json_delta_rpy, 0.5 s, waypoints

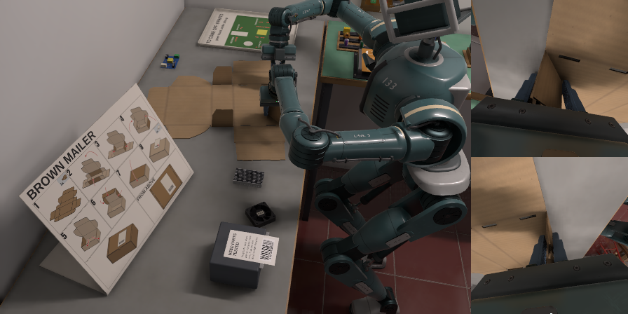R 396 -225 42, 0 37 -93, -100 -6 -2, 14. L 404 -86 18, 1 -39 -92, 100 5 -1, 50. Base. Camera 506 1119 946, 1 -73 -69, -100 -3 1

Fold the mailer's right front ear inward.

{"right": {"position": {"x": 1.5, "y": 4.8, "z": 0.4}, "rotation": {"roll": -0.1, "pitch": 1.2, "yaw": 0.1}, "grip": 0.26}, "left": {"position": {"x": 3.0, "y": -0.3, "z": -14.6}, "rotation": {"roll": 0.4, "pitch": 1.1, "yaw": -0.1}, "grip": 0.47}, "base": {"forward": 0.0, "left": 0.1, "turn_left": 0.0}}
